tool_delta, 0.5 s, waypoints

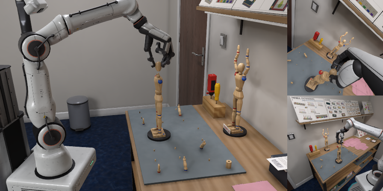R 59 305 1232, 0 100 -2, 99 0 14, 23, tips 22 44 177, 33 88 178, 8 88 177, -14 61 80, -31 59 72. Camera 697, -1 35 94, 100 3 0

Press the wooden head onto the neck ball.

R500500504501499500485t500510498i499495499m500497499r500500500l500500500
